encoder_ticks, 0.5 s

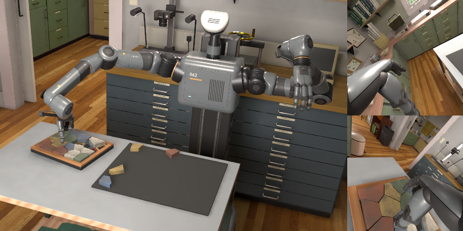R joints 85 79 -114 57 -80 100 -34, 472 -562 73, -1 -2 -100, -92 -38 2, 53, tips 16 -1 124, 28 93 126, 6 44 75, -13 40 67. L joints -14 84 64 134 91 -108 48, 370 401 384, 0 0 -100, -96 -29 0, 96, tips 17 13 122, 29 -106 123, 6 -107 125, -18 -107 121. Torso joints 606. Base. Camera 1947 373 990, -87 -25 -42, -30 95 6
3017,2943,756,2692,1136,3186,1658,53,16,-1,124,28,93,126,6,44,75,-13,40,67,1891,3000,2776,3572,3085,821,2599,96,17,13,122,29,-106,123,6,-107,125,-18,-107,121,606,0,0,2048

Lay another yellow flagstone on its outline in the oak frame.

3102,2940,776,2974,972,3116,1577,53,16,-2,124,27,93,125,6,44,75,-13,40,66,1892,3000,2776,3572,3085,822,2599,96,17,13,122,29,-106,123,6,-107,125,-18,-107,121,606,0,0,2048
